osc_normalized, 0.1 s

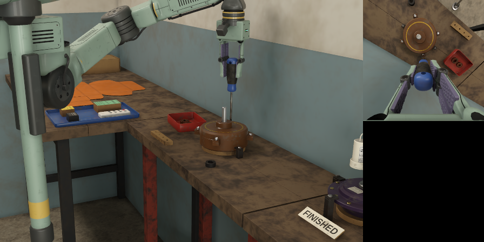R 731 -196 1017, 2 0 -100, -20 98 0, 31. Base. Camera -400 -1068 1282, 69 66 -28, 69 -72 0

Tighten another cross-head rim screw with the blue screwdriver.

[0.003, 0.001, 0.000, -0.006, -0.002, -0.296, 0.64, 0.000, 0.000, 0.000]
